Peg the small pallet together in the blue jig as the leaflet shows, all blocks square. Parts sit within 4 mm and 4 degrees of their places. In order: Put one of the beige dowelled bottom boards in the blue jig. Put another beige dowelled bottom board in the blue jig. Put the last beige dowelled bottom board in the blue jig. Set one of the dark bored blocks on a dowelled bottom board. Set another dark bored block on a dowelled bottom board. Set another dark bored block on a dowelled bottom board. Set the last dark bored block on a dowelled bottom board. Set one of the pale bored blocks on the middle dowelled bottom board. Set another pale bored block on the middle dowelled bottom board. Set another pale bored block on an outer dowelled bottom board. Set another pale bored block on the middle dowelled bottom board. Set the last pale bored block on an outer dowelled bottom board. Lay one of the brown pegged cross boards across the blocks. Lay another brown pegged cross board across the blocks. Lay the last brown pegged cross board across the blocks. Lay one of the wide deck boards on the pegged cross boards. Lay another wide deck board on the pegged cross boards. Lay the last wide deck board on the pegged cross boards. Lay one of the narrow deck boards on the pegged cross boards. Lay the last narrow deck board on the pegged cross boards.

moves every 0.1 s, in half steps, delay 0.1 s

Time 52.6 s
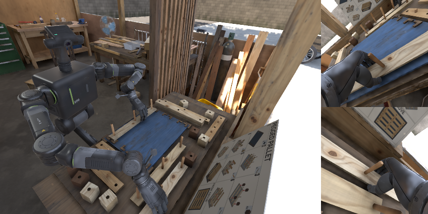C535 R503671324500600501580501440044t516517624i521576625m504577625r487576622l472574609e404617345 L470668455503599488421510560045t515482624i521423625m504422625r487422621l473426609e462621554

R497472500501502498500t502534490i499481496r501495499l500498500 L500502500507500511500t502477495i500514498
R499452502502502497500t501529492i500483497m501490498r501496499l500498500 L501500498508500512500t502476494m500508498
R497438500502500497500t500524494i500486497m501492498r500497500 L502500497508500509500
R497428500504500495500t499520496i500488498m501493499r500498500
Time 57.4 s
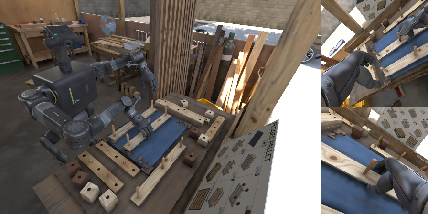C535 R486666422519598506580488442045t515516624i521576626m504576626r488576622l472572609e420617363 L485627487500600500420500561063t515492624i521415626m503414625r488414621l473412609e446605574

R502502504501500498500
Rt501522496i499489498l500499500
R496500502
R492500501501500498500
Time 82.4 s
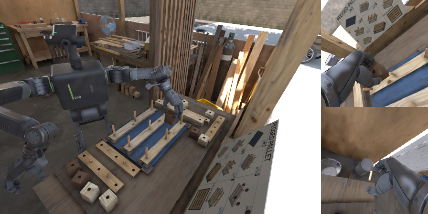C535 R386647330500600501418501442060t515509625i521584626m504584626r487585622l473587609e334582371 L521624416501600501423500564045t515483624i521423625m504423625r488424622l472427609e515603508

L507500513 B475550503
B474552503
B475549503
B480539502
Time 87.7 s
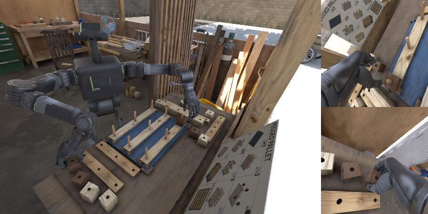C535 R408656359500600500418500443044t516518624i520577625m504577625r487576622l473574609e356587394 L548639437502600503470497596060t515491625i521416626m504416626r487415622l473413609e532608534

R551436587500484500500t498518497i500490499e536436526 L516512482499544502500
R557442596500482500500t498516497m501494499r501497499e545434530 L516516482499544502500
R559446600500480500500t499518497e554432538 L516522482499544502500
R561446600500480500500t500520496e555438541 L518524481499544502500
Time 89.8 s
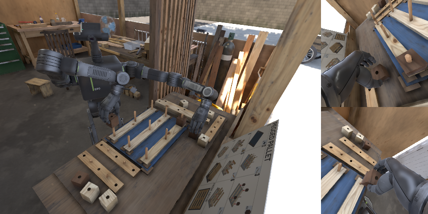C535 R441634412500600500442500418045t515517624i521576625m505577625r488577621l473574609e384562413 L559657425500600500556500583060t515491625i521416626m504416626r487415622l473413609e529615504

R497528500 L499530502
R496540502 L497520500500498500500
R496554502 L497508500t500496500i500505500m500506500r500506500l500507500
R497564500 L497502500t500490500i500511500m500511500r500511500l500511500
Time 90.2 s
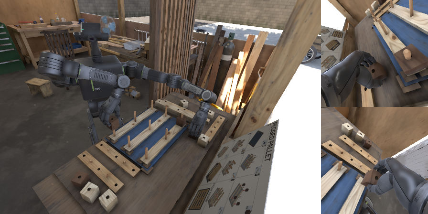C535 R441640412500600500442500418045t515517624i521576625m505577625r488577621l473574609e386565412 L560663425500600500554500584060t515491625i521416626m504416626r487416622l473413609e529618504

R497568500 Lt500496500i500502500m500501500r500505500l500505500
R499564502e527528498 Lt501483497i500507499m500503499r500504500l500503500
R498550503e523522500 L496496502t502469492i499514497m500507498r500504499
R497534500 L496494502t503462487i499520495m500511497r500506499
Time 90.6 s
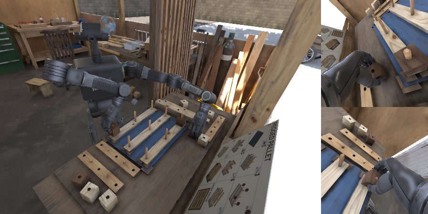C535 R442653412500600500442500418045t515517624i521576625m505577625r488577621l473574609e390571411 L560663425500600500554500584046t515483624i521422626m504422625r487423622l473422609e529618504

R497516500 L496486502t502465488r501507499
L496474502t502464488i500523495m500513497l500504500
Rt502524495i499488498r500497500 L497462500t501467490i500522495r501506499
L499458502t500471492i500519497m501511498
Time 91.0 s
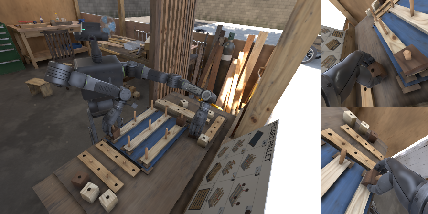C535 R442657412500600500442500418045t515517624i521576625m505577625r488577621l473574609e391572410 L559661425500600500554500584044t516481624i521422625m504423625r487423622l472425609e529616504

L497464500t500474493i500516497m501509498r500505499
L496478502t499478495i500513498m501508498r500504499
Lt499482496i500512498m500507498
Lt498483497i500511499m500506499r500503500
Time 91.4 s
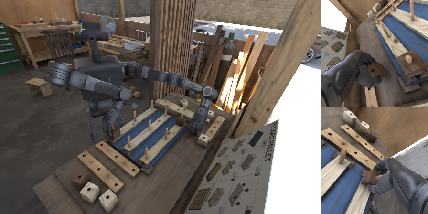C535 R442657412500600500442500418045t516517624i520576625m504577625r487576622l473574609e391572410 L560656425500600500554500584044t516482624i521422625m504423625r487424621l472427609e529615504

Lt498484497
Rt500518497i500491499m500495499 L497494500t499480496i500511498
Rt500506500i500497500m500498500r500499500 L497484500t500479496i500511498m500506499
Rt500499500i500501500m500501500r500501500l500501500 L497470500r501504499e501482496
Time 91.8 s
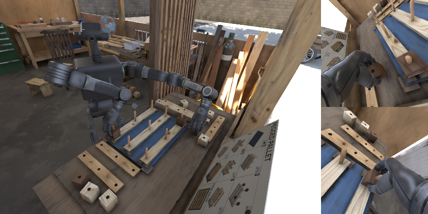C535 R442657412500600500442500418045t516517624i520577625m504577625r487576622l473574609e391572410 L560656425500600500554500584045t515483624i521423626m504423625r487423622l472427609e529615504

R497496500t500499500i500501500m500501500r500502500l500502500 L496448502t501478495e501472496
R496492502t500499500i500502500m500502500r500502500l500503500 L496428502e499464492
R496482502t500498500i500502500m500503500r500503500l500503500 L496406502
R494470501t500494500i500505500m500505500r500506500l500507500 L494398501t501477495i500512498m500507498
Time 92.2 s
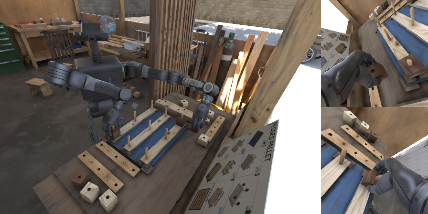C535 R442656412500600500442500418049t516514625i520578626m504578625r487578622l473576609e391572410 L560647425500600500554500584045t515483624i521423625m504423625r488424622l472427609e529610504

R491448495500502500500i500506500m500506500r500507500l500510500 L496398499
R483432486t500499500i500502500m500501500r500502500l500506500 L496412499
R468426470500504500500t500499500i500501500m500501500r500501500l500504500 L496432502t500477495
R451434456500504500500m500501500 L496452502
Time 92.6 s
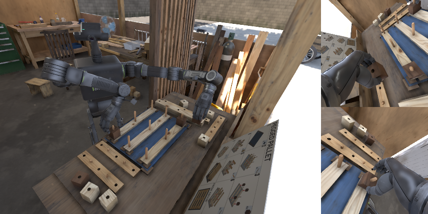C535 R440646410500600500441500419059t516510625i521584626m504583625r487584622l473585609e384566411 L560628425500600500554500584045t515483624i521423625m504423625r488424622l472427609e527600499

R432460438500506500500 L496474502
R419486425498508499500
R411510416500508500500e416506471
R411522416500508500500
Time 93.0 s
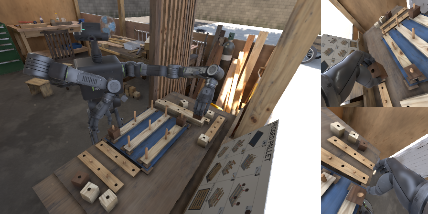C535 R429640400500600500439500421060t516509625i521584626m504584625r487584622l473587609e373564407 L559624425500600500554500584045t515483624i521423625m504423625r488424622l472427609e527598497

R417526424499508502500
R427526434497508500500
R448518453
R465512470500504500500
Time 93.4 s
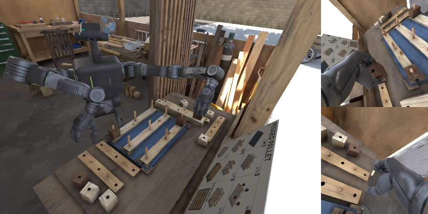C535 R414644385500600500435500424060t516509625i521584626m504585625r487584622l473587609e358567402 L559624425500600500554500584045t515483624i521423625m504423625r488424622l472427609e527599498

R481504485
hold
hold
R497498500
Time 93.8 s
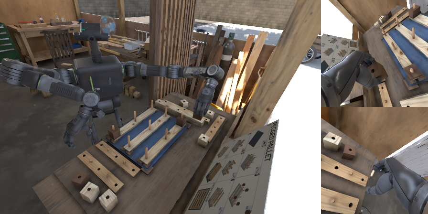C535 R410646381500600500433500425060t516509625i521584626m504585625r487584622l473587609e354568401 L560624425500600500554500584045t515483624i521423625m504423625r488424622l472427609e527599498

hold
B501497502
B503489510
B506477521
B509464532
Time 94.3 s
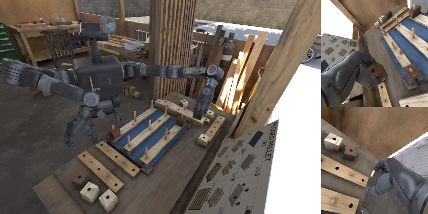C535 R410646380499600499435499424060t516509625i521584626m504585625r487584622l473587609e353568400 L560624427499600500553500585045t515483624i521423625m504423625r488424622l472427609e525599498

B513453540
B516444547
B518438553
B519435557
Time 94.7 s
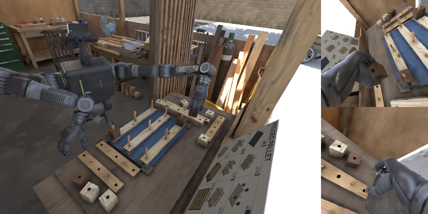C535 R410646367500600500444500417060t516509625i521584626m504585625r487584622l473587609e351569383 L552624431500600500542500591045t515483624i521423625m504423625r488424622l472427609e513598498

B519435558
B518437556
B517441552
B515447546
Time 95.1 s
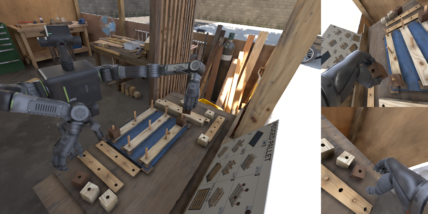C535 R413646351500600500458500409060t516509625i521584626m504585625r487584622l473587609e354568357 L543624438500600500527500596045t515483624i521423625m504423625r488424622l472427609e493599497

B512457537
B509467529
B506480519
hold
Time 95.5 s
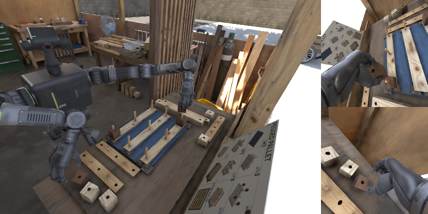C535 R417647340500600500468500405060t516509625i521584626m504585625r487584622l473587609e358568338 L537624440500600500517500599045t515483624i521423625m504423625r488424622l472427609e479599495

hold
hold
hold
hold
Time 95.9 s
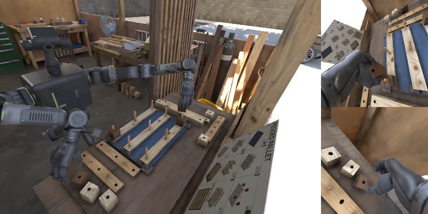C535 R418646342500600499468499405060t516509625i521584626m504585625r487584622l473587609e358568338 L538624442499600500516500599045t515483624i521423625m504423625r488424622l472427609e479599495

hold
hold
hold
hold
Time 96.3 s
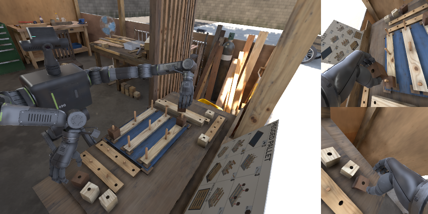C535 R417646341500600500468500405060t516509625i521584626m504585625r487584622l473587609e358568338 L537624441500600500517500599045t515483624i521423625m504423625r488424622l472427609e479599494

hold
hold
R497500500 L494496501
R503508502500498500500 L487498507500504500500
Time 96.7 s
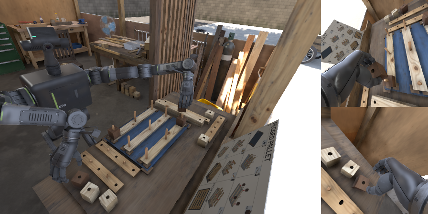C535 R417646341500600500468500405060t516509625i521584626m504585625r487584622l473587609e358568338 L537624441500600500516500599045t515483624i521423625m504423625r488424622l472427609e479599495

R508518506 L475500519500506500500
R513530510501496498500 L459502536500512500500
R514536511501494498500 L441502552500518500500
R511536509 L424504567500524500500
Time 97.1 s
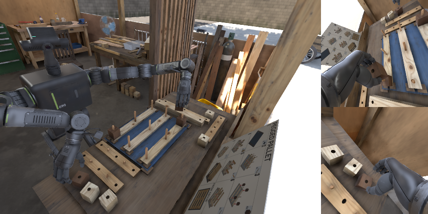C535 R420651343500600500471500404060t516509625i521584626m504585625r487584622l473587609e361571338 L531625447500600500523500597045t515483624i521423625m504423625r488424622l472427609e478602505

R508530506500496500500 L412506576500526500500
R503518502 L406508583499528502500e464522607
L404508585500530503500e460512599
L406506583500530503500
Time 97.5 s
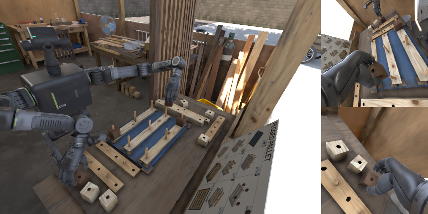C535 R421656344500600500472500404060t516509625i521584626m504585625r487584622l473587609e364573338 L515627462500600500540500592045t515483624i521423625m504423625r488424622l472427609e471607525

L406508583500530503500
L408510580500528503500
L415514575500528503500
L432518561502522501500
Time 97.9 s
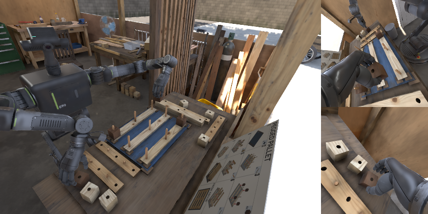C535 R421655344500600500472500404060t516509625i521584626m504585625r487584622l473587609e364573338 L500629476499600501554500584045t515483624i521423625m504423625r488424622l472427609e464608538

L448520546500518500500
L468518528
L483514512499506502500
L492508504
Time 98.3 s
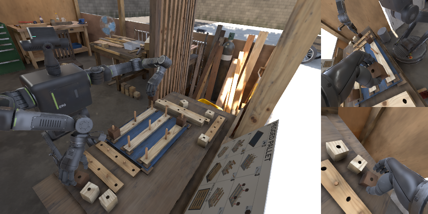C535 R421655344500600500472500404060t516509625i521584626m504585625r487584622l473587609e364573338 L491633484499600501563500578045t515483624i521423625m504423625r488424622l472427609e456608548

hold
hold
hold
R497508500 L498500499
R497518500 L498504499502500501500
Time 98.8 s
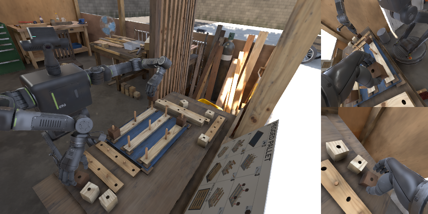C535 R421656344500600500472500404060t516509625i521584626m504585625r487584622l473587609e364574338 L491634484499600500563500577045t515483624i521423625m504423625r488424622l472427609e455608548

R497530498500502500500 L498512499
R497534498 L498518499
R498528499 L498532499
R497518500t499502500i500498500m500497500r500497500l500498500 L497546498
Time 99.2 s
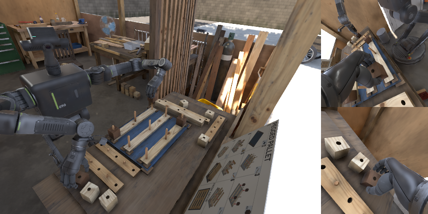C535 R421661343500600500472500404060t516509625i521584626m504585625r487584622l473587609e366576337 L491637484498600501563500577045t515483624i521423625m504423625r488424621l472427609e455608548

R498506499t499507500i500492500m500492500r500492500l500492500 L497558500t501477495i499512498m501507499r499503500
R498502499t500501500i500497500m500496500r500495500l499494500 L496564502
Rt501510499i500495500m500498500r500495500l499495500 L497564500
R497498500t500501500m500498500l500500499 L497560500
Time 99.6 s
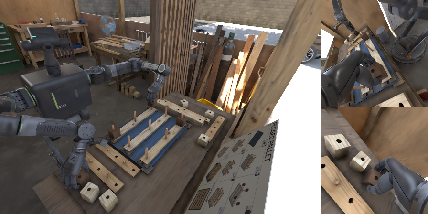C535 R421663343500600500471500404050t515514625i521579626m504579625r487578622l472580610e367578337 L491650484498600501563500577045t515483624i521423625m504423626r487424622l472427609e454609550

Rt500504500i500495500m500495500r500496500l500497500 L497542500
R496494499t500501500i500499500m500498500r500499500l500496500 L497526500
R496482499t501519497i500492499m500497499r500498499l500495500
R496468499t502534491i500485497m500493498r500496499
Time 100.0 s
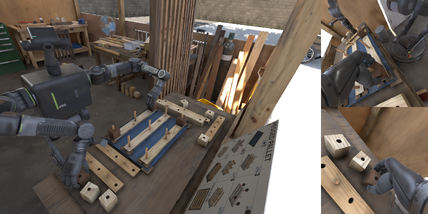C535 R421663343500600500472500404048t515514625i520577626m504577626r487576622l472576609e366578337 L491657484498600501563500577045t515483624i521423625m504423626r487424622l472427609e453609550

R497460500t503539487i500480495m500490497r501495499
R497462500t502534489i500481495m500491497 L497498500
R497474500t501532491i500480495m500489497l500498500
R497486500t500528493i500482497m500490498r500496499
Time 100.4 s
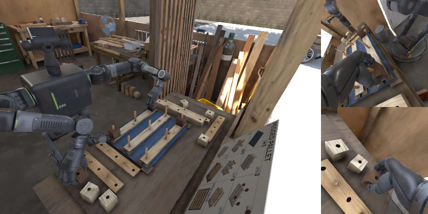C535 R421656343500600500471500404044t517518624i521577625m504577625r488576622l473574609e364575337 L491657484498600501563500577045t515483624i521423625m504423626r487424622l472427609e453609550

Rt500525494i500484497m500491498
Rt499522495i500486498m500493498r500497500
R498498499t499519496i500488498m500494499r500498500 Lt500478495r501504499
Rt499517497i500489499
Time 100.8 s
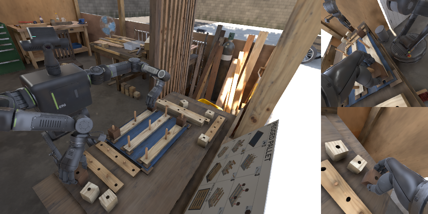C535 R421655343500600500472500404045t516517624i521577625m504577625r487577622l473572609e364574338 L491657484498600501563500577045t515483624i521423625m504423626r487424622l472427609e453609550

R498496499t499516497 Lt500483497i500509499m500505499r500503499
R500486500t499518496i500488498 L498496499t500494500i500503500m500502500r500501500
R503470502498498499500e498482509 Lt500501500i500499500m500499500r500499500l500499500
R514452508498492499500t500520497e499474514 L498494499t500501500i500499500m500499500r500498500l500498500
